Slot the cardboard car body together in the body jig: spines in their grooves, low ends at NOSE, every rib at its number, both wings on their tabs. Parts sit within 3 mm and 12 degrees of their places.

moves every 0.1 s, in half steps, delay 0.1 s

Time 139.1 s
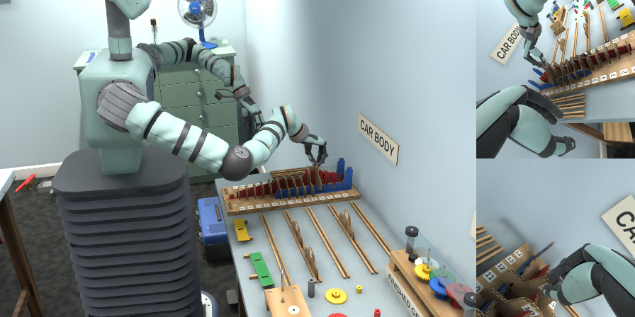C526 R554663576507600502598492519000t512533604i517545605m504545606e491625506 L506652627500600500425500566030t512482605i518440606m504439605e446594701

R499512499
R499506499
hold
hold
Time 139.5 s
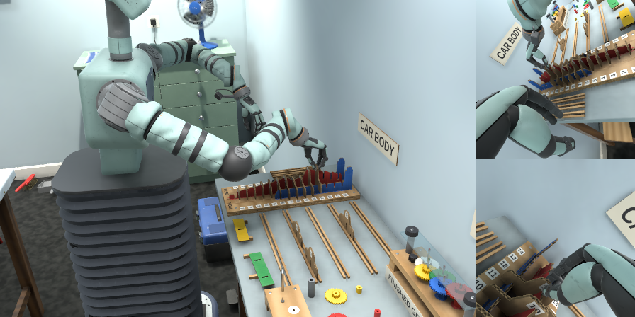C526 R554666576507600502598492519000t512533604i517545605m504545606e490626506 L506652627500600500425500566030t512482605i518440606m504439605e446594701

hold
Rt500506498i500497499m500498499
Rt500499500i500499500m500499500
Ri500501500m500501500
Rt500499500i500502500m500502500
Rt500498500i500503500m500503500
Rt500497500i500503500m500503500
Rt500494500i500504500m500505500
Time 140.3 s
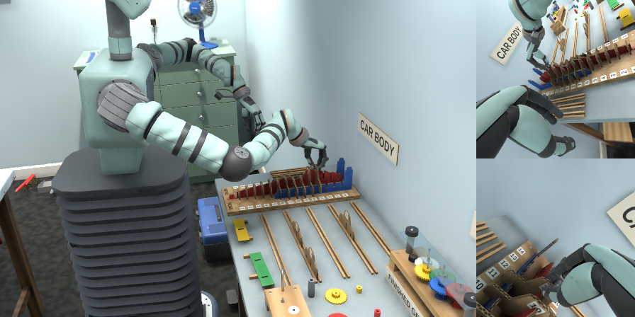C526 R554666576507600502598493519004t512531604i517548606m504547606e490626506 L506652627500600500425500566030t512482605i518440606m504439605e446594701

Rt500493500
R499488499
R499480499497500500500t501494501
R504478499497502503500t501499501
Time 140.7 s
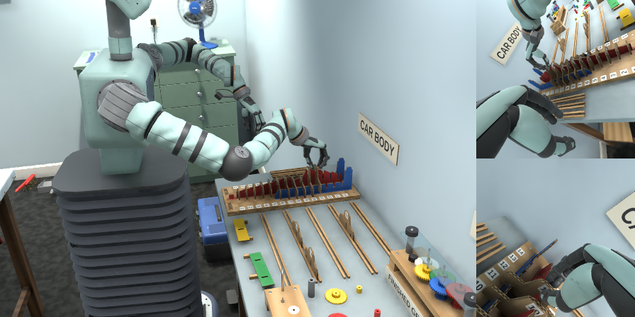C526 R554665576507600501598493519014t512526604i517551606m504552606e491625506 L506652627500600500425500566030t512482605i518440606m504439605e446594701

R510482499499504507500t500501500
R514488497500506508500t500502500
R513496499500506508500t500502500
R507506499500504506500
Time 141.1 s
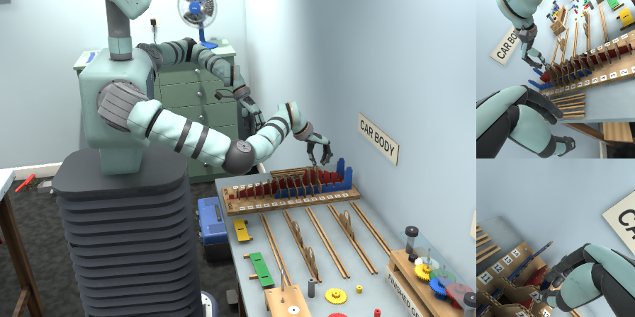C526 R557662576502600500599498516014t513526605i517552606m504552606e492623508 L506652627500600500425500566030t512482605i518440606m504439605e446594701

R500512497
R497514497
R500512497
R500508497
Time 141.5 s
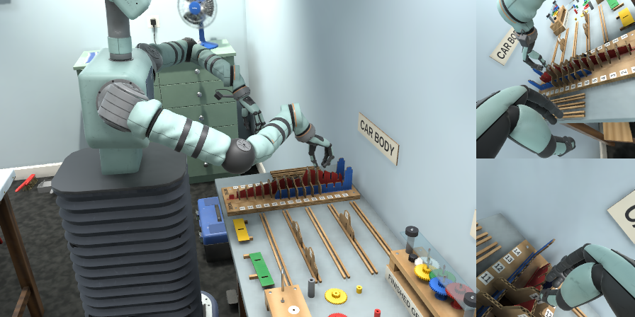C526 R557665576500600500599500515013t513527605i517552606m504552606e492623510 L506652627500600500425500566030t512482605i518440606m504439605e446594701

R497506497
R497504497
hold
hold
R501488484
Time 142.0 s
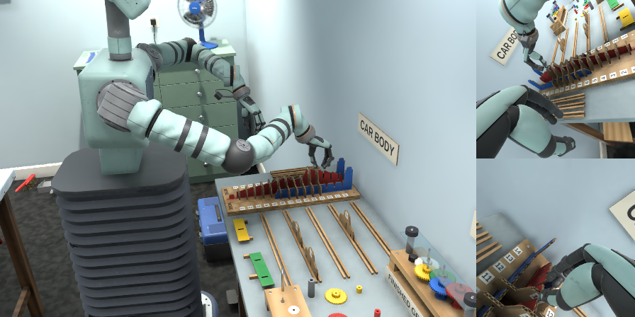C526 R557665576500600500599500515013t513527605i517552606m504552606e492623510 L506652627500600500425500566030t512482605i518440606m504439605e446594701

R504476465t500500499
R508482438
R511496412500500497500t500499500
R511504401
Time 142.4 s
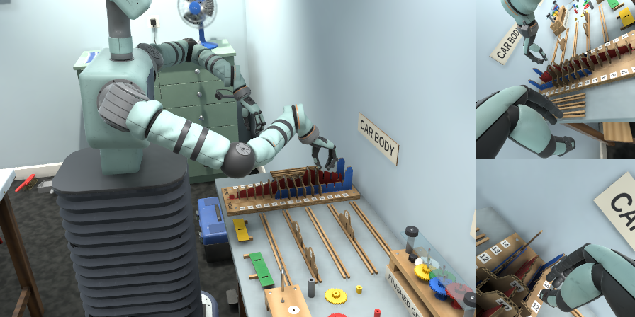C526 R559663566500600500599500515012t513527604i517552606m504552606e492623504 L506652627500600500425500566030t512482605i518440606m504439605e446594701

R512506400e483494429
R514506401501500499500
R514508401500498497500
R514508401
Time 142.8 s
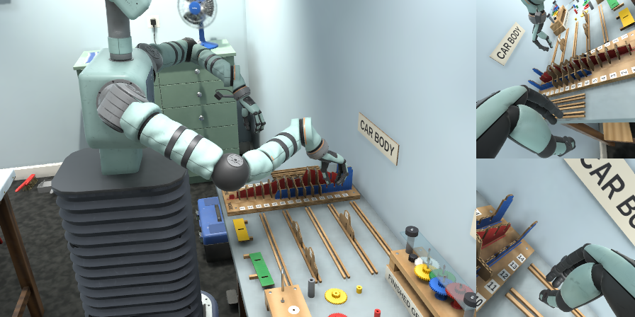C526 R563665544502600500599498515013t513526604i517552606m504552606e488622488 L506652627500600500425500566030t512482605i518440606m504439605e446594701

R512506405
R511506415501500499500
R510506428
R505508449
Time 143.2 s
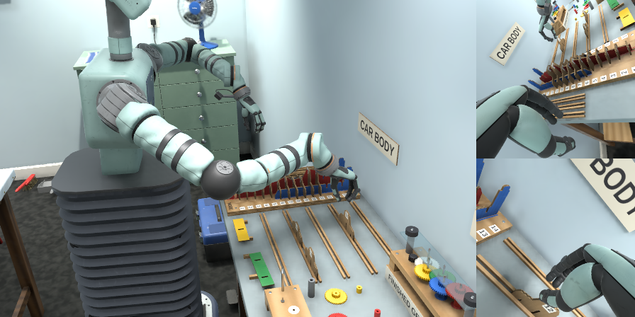C526 R566667524503600500599497516013t513526604i517552606m504552606e483621476 L506652627500600500425500566030t512482605i518440606m504439605e446594701

R503508469
hold
R499498499
hold
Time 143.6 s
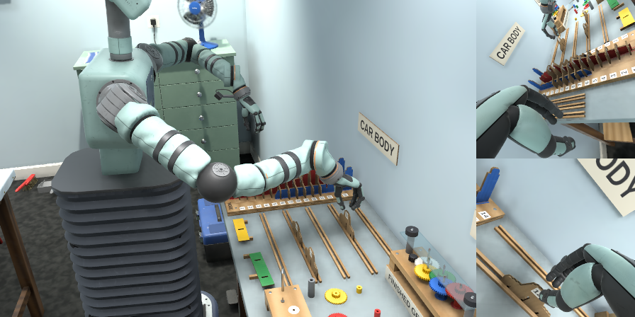C526 R567669519503600501599497516013t513526604i517552606m504552606e481621473 L506652627500600500425500566030t512482605i518440606m504439605e446594701

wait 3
R499498501
hold
hold
R497496500
hold
R497498500
R496508499
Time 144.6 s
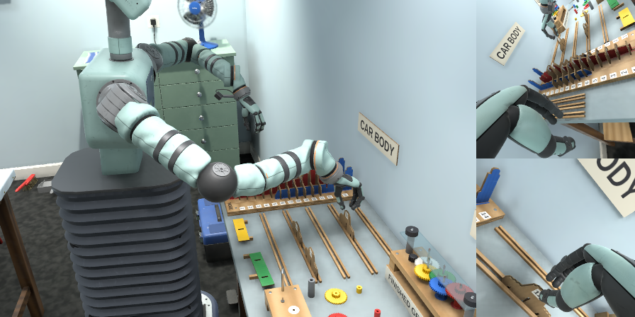C526 R567669519503600500599497516013t513526604i517552606m504552606e481621474 L506652627500600500425500566030t512482605i518440606m504439605e446594701

R497518497
R497520497500502500500
R496516499t500503500i500496500m500496500
Rt500505500i500494500m500494500
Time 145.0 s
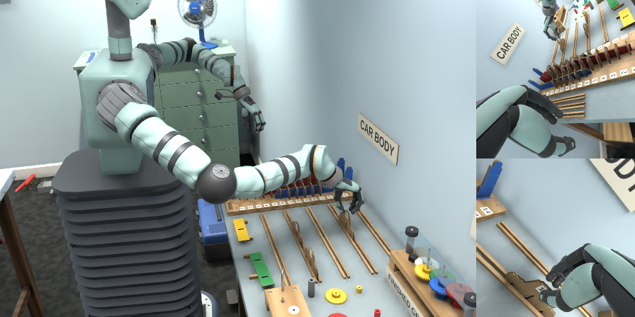C526 R567672519503600500599497515013t513526604i517552606m504552606e480622474 L506652627500600500425500566030t512482605i518440606m504439605e446594701

Rt500505500i500494500m500494500
Rt500505500i500493499m500494499
R499498499t500505500m500495499
Rt500502499i500498499m500499499
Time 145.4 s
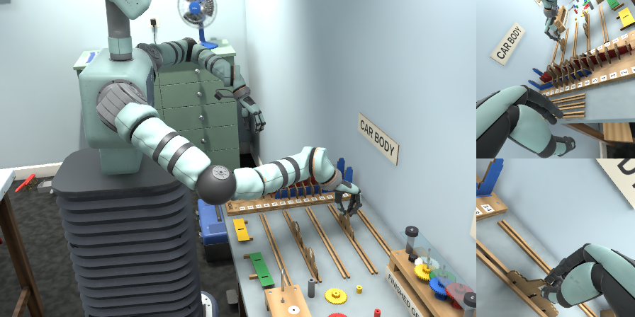C526 R567674519503600500599497515002t513531605i517545606m504546606e480623474 L506652627500600500425500566030t512482605i518440606m504439605e446594701

Rt501506498i500497499m500499499
Rt501510496i500494498m500498499
R499494501t501511496i499493497m500496498
R496474510t501511496i499492497
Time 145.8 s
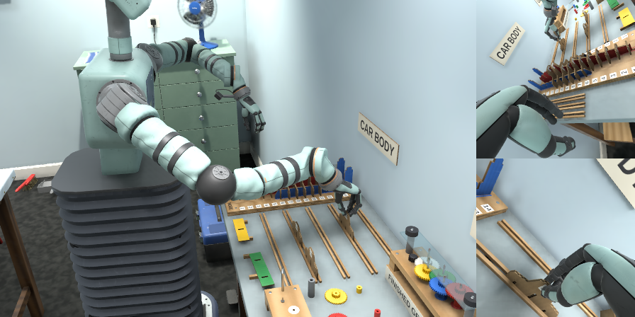C526 R567674519503600500599497515001t513531605i518545606m504545605e480623474 L506652627500600500425500566030t512482605i518440606m504439605e446594701

R494452525
R492446557500500497500
R489452585
R488456598e533490547
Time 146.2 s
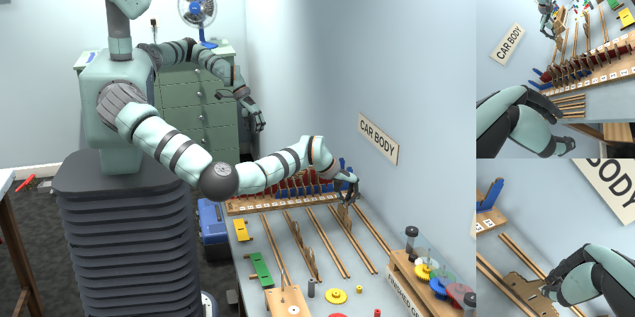C526 R566666525504600500599496515000t513532604i517544606m503545605e482621476 L506652626500600500425500566030t512482605i518440606m504439605e446594701

R488458600
R489458599
R488458598501500499500
R486460599
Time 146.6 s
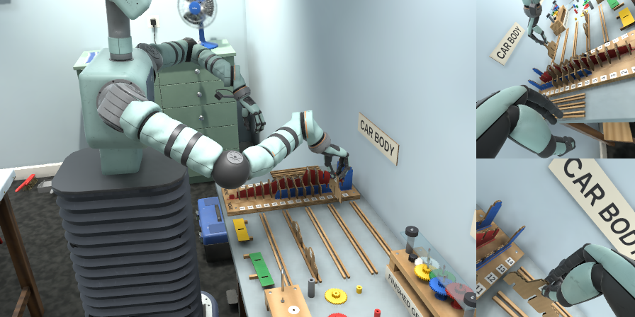C526 R564657547504600500599496515000t513532604i517544606m503545605e489619487 L506652627500600500425500566030t512482605i518440606m504439605e446594701

R486464596500500497500
R488478589
R489494579
R493506555
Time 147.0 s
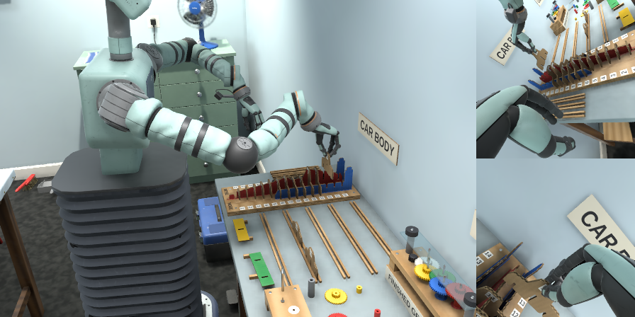C526 R561651569506600500599494515000t513532604i517544606m503545605e494617503 L506652627500600500425500566030t512482605i518440606m504439605e446594701

R494512528
R497508508
hold
R497498497
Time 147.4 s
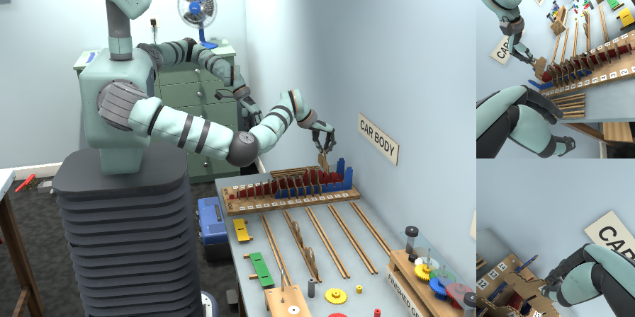C526 R561653577506600500599494515000t513532604i517544606m503545605e495618510 L506652627500600500425500566030t512482605i518440606m504439605e446594701

hold
hold
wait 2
R497496494
hold
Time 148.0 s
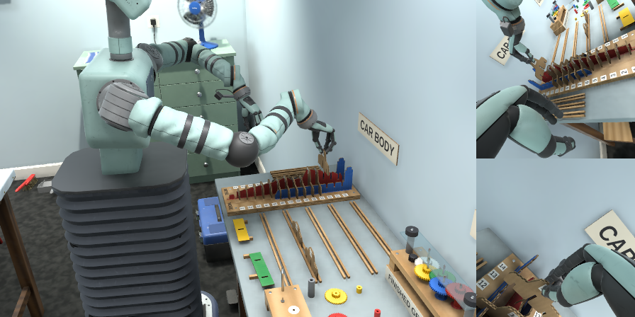C526 R560653577506600500599494515000t513532604i517544606m503545605e495618510 L506652627500600500425500566030t512482605i518440606m504439605e446594701

hold
hold
R500498500503498500500
R500504500506498500500
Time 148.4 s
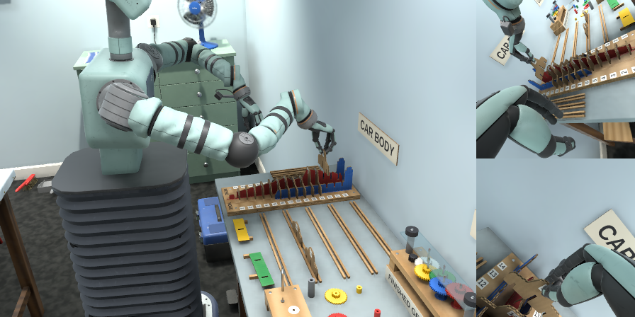C526 R560653577506600500599494515000t513532604i517544606m503545605e495618510 L506652627500600500425500566030t512482605i518440606m504439605e446594701

R500520497
R499532496503500500500
R497534497
R497532500503500500500
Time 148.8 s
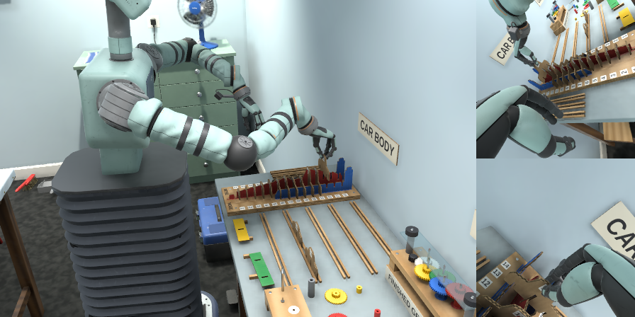C526 R561658577506600504599494516000t513532604i517544606m503545605e494620509 L506652627500600500425500566030t512482605i518440606m504439605e446594701

R499528499
R497524497
R497520497e499500501
R499518499
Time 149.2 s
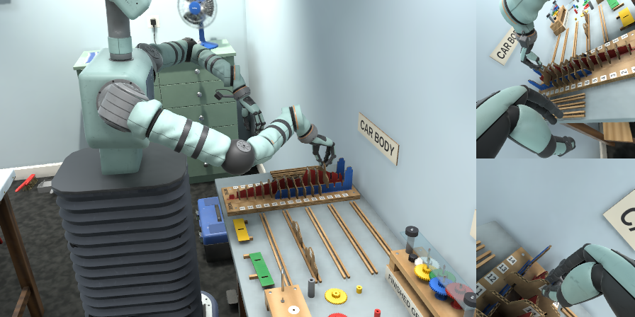C526 R561664577506600504599494516000t513532604i517544606m503544605e492623510 L506652627500600500425500566030t512482605i518440606m504439605e446594701

R500512497
hold
R499500499
hold
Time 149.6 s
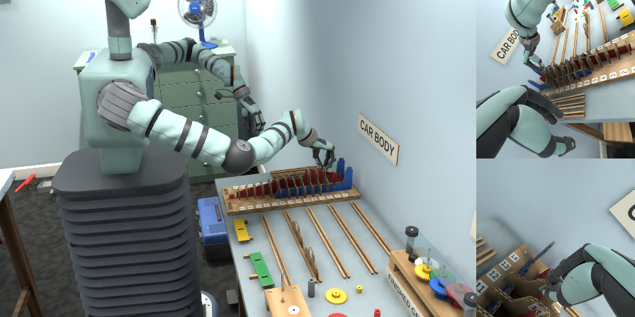C526 R561667577506600504599494516000t513532604i517544606m503544605e492623510 L506652627500600500425500566030t512482605i518440606m504439605e446594701

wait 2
Rt500505498i500496498m500499499
Rt499500500i500499500m500499500
Rt500499500i500501500m500501500
Rt500499500i500502500m500502500
Rt500498500i500502500m500503500
Rt500497500i500503500m500503500
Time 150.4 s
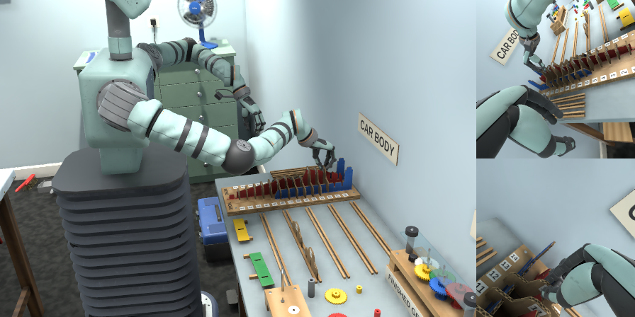C526 R561667577506600504599494516003t513530604i518545606m503546605e492623510 L506652627500600500425500566030t512482605i518440606m504439605e446594701

Rt500496500i500506500m500505500
R497496497t500498500
R497488497499500501500
R499482499
